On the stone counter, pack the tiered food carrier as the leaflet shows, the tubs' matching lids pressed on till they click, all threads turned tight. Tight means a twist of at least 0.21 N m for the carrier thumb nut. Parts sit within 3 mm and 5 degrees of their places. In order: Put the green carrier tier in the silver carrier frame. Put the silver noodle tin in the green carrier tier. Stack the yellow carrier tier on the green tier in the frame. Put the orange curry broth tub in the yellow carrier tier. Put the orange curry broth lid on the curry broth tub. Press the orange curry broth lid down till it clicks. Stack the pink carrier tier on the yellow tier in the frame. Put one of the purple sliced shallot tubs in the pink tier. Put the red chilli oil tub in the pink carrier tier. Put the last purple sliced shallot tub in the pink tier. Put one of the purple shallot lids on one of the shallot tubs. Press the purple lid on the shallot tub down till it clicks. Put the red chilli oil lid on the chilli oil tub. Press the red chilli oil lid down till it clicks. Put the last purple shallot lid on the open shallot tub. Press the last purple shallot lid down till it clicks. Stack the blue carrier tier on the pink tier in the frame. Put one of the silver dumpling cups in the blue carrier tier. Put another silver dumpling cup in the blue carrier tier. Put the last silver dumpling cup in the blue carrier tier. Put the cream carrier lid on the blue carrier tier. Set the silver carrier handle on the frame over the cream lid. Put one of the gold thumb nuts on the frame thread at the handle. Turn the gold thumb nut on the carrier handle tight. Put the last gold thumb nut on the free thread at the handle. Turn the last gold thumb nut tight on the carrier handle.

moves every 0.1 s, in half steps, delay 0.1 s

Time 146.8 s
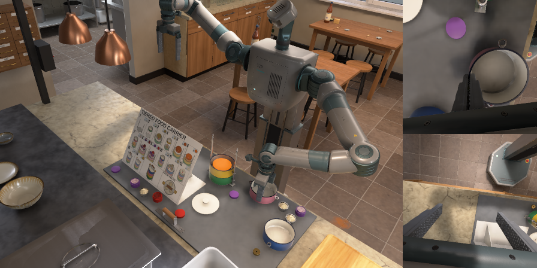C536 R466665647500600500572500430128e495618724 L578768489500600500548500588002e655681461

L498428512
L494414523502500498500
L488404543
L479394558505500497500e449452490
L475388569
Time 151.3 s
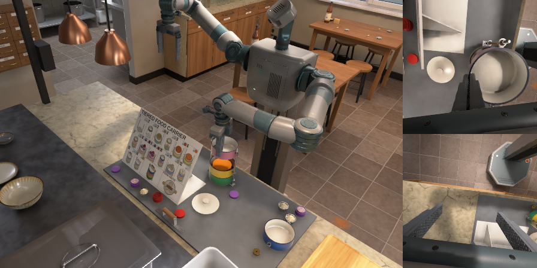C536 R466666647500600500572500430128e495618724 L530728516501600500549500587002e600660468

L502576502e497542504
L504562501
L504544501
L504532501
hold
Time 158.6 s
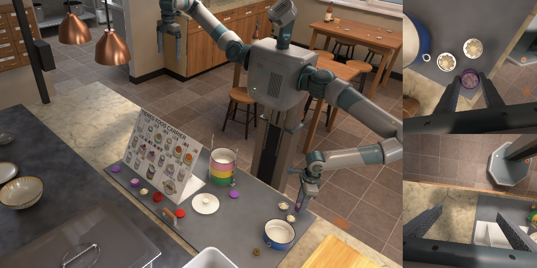C536 R466665647500600500572500430128e494618724 L619764476499600500508500600044e700669474

L398422531
L388432534502502498500
L382440535
L380446534502502500500
L379450536502504500500
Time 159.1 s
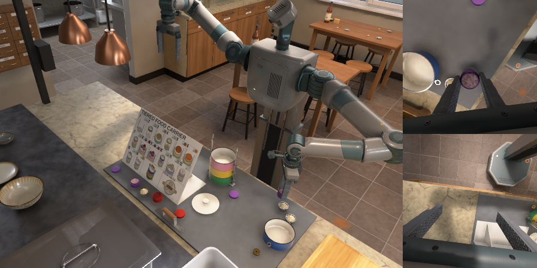C536 R466665646500600500572500430128e494618724 L597749482501600501510499600044e681668465

L377452536e363492469
L375454536e358488477
L375454536502502500500e361482483
L377454538e362480491
L379454538502502502500
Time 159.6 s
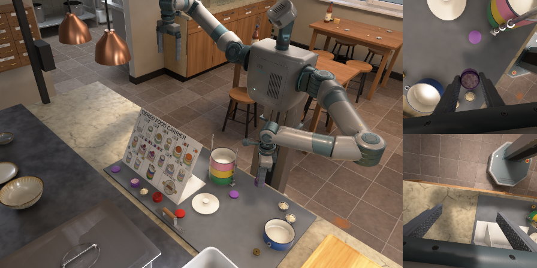C536 R466666647500600500572500430128e494618724 L571740489501600502512498599044e653667458

L379454540502502502500
L382456547502504502500
L386456558502504502500
L400460576502506502500
L413464592499506504500
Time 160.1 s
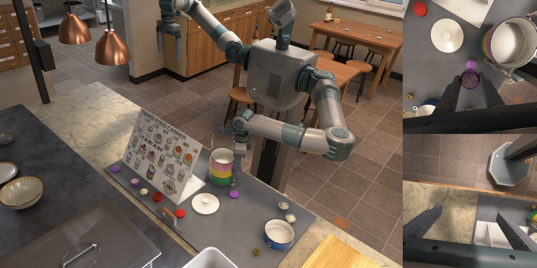C536 R466666647500600500572500430128e495618724 L546731499501600504514496599044e625663460

L441474610499508504500e396484531
L468486619497510504500
L507504612498512502500
L536514594496512501500
L551518566496510499500
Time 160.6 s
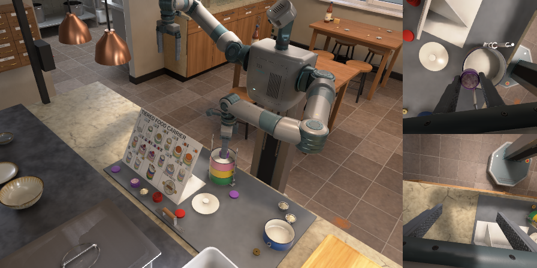C536 R466666647500600500572500430128e495618724 L537728521499600502520499598044e605660466

L549516540
L534510519
hold
hold
hold
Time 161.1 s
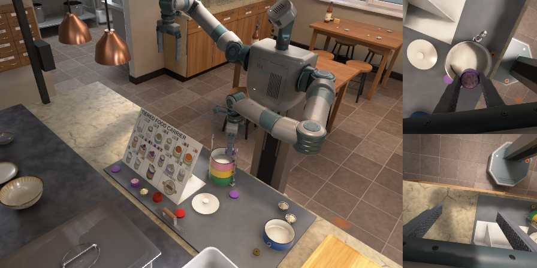C536 R466665647500600500572500430128e495618724 L544731528500600500524500597044e603662466

hold
hold
L504498499
L506498499
hold
hold
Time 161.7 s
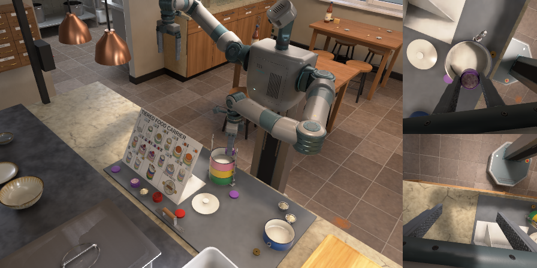C536 R466666647500600500572500430128e495618724 L544731528500600500524500597044e603662466

hold
L502512498
L502526498
L504544501
L504554501
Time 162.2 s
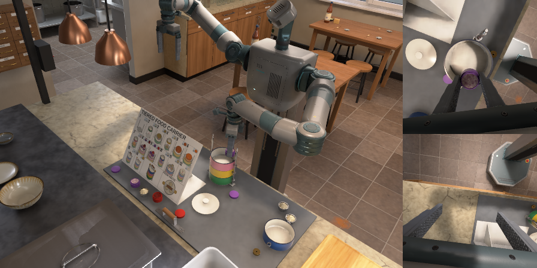C536 R466666647500600500572500430128e495618724 L544733527500600500524500597044e603663466

L504558501
L502556500
L502546500
L504534501
L504520501
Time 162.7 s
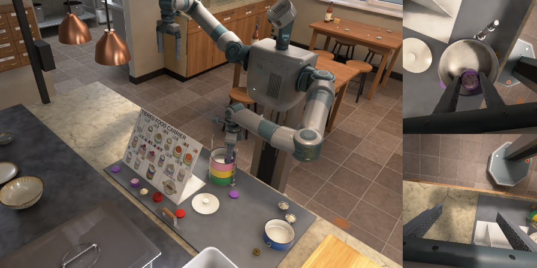C536 R466666647500600500572500430128e495618724 L544744527500600500523500597044e604671467

L504510501500502500510
L502502500500502500505
hold
hold
hold
hold
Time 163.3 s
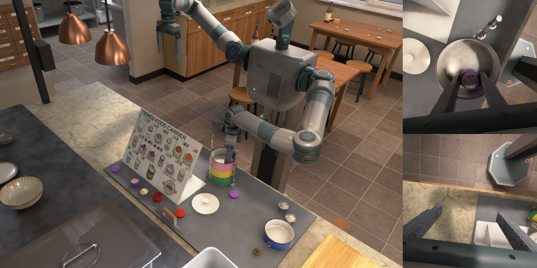C536 R466666647500600500572500430128e495618724 L544746527500600500524500597049e604673467

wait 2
R504500501500502500500
R504504503498504500500
R504506503496504497500
R504510503496506497500
R504512503496508497500
R504514503494510497500
R504516503495510495500e499522510
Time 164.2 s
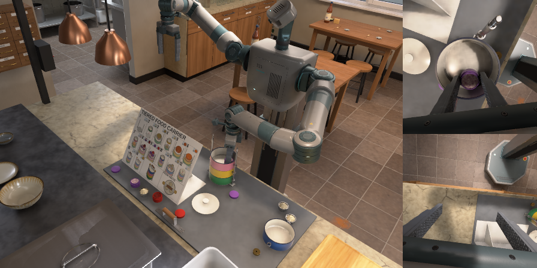C536 R466667647502600498569497428128e494621725 L544746527500600500524500597049e604673467

R506520503493510495500
R506524501493512495500
R507526497493512493500
R505528495491514493500e489540506
R505528493491512493500e487546506
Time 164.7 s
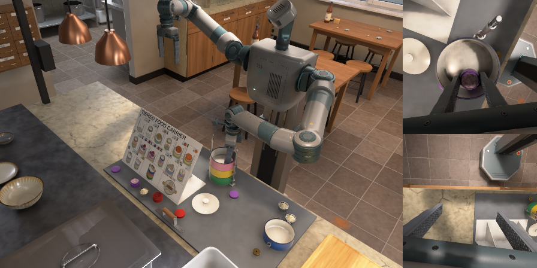C536 R466672647505600493563491423128e494627728 L544746527500600500524500597049e604673467

R506530489491514493500e483552504
R508532485491514491500e482552501
R509534481492514489500e480552499
R510534475492512489500e476556496
R510534471492512489500e475554492
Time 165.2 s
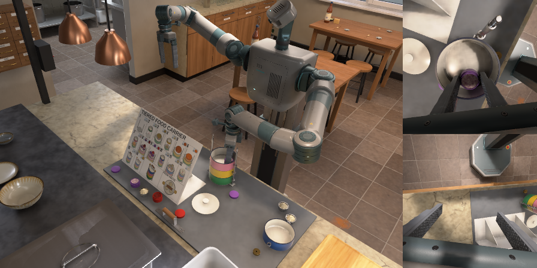C536 R467679645511598485554482418128e492636730 L544746527500600500524500597049e604673467

R513534468492512489500e472554486
R514532462494512489500e468556483
R514532458494510489500e467552479
R515530454494508489500e463550474
R515528452496508489500e462546470
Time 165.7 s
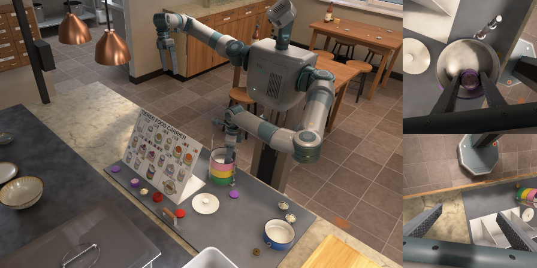C536 R468686638517596479545473415128e487647727 L544746527500600500524500597049e604673467

R518524448498508490500e461540466
R520522444497508491500e459532463
R521518442499506492500
R521514442499506492500
R520512444501504494500e459520451
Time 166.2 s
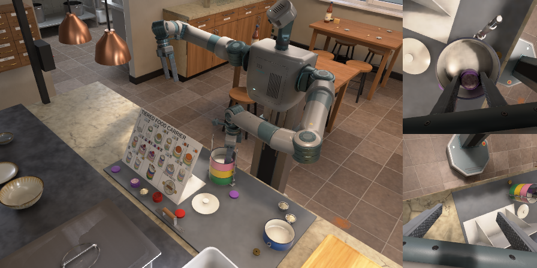C536 R471692627523594476538468413128e480654721 L544746527500600500524500597049e604673467

R522510445503504494500e461508452 Le496498501
R522508445505504497500e461500450 Le496498501
R522504445505504497500e464494446
R522502445506506499500e462488442
R522498447508506501500e464478442
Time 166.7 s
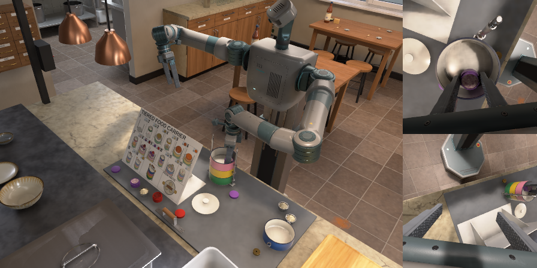C536 R475694616526594477534468412128e472657712 L544746527500600500524500597049e604673467

R519498454510506503500e468472445
R518496462510506503500e473470451
R515494466509506505500e476466456
R513492470509506505500e480460459
R512492473511508508500e482454457
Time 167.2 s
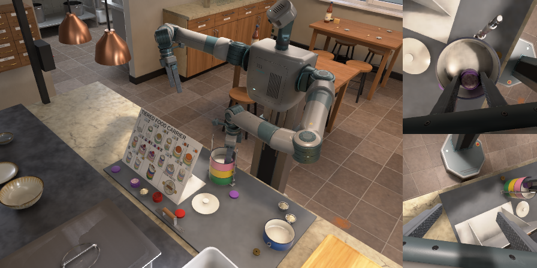C536 R478694607524595482531475408128e466651701 L544746527500600500524500597049e604673467

R509492477511508508500e486452459
R507490481511510510500e490450462
R504488484511510510500e493448467
R503488490511510510500e496448471
R501488494511510510500e498450471
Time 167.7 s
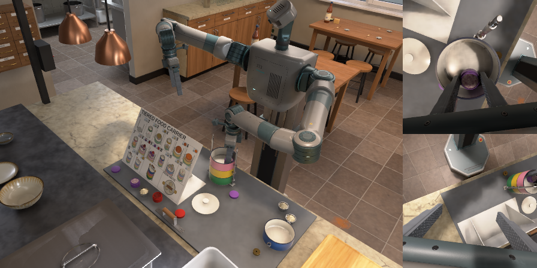C536 R479693602517598488527484405128e463642694 L544746527500600500524500597049e604673467

R501488496511510510500e500452476
R498488498508510511500e502456476
R498488500508510511500e505452482
R496488501506510511500e506456485
R495488503507510509500e508456485
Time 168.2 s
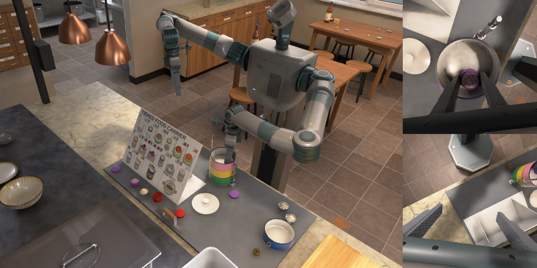C536 R479691601510599494520492402128e463632689 L544746527500600500524500597049e604672467

R495488503507510509500e506464487
R495488503505510509500e508466489
R495488503505508507500e508468489
R495490505505508507500e507472493
R497492506e505478493
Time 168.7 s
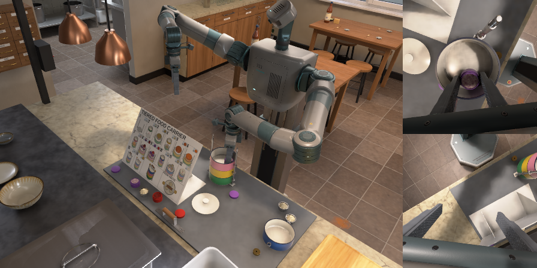C536 R477689602503600498514497401128e465624687 L544746527500600500524500597049e604673467

R499492504503506505500e503482492
R499494504501504504500e503486494
hold
hold
hold
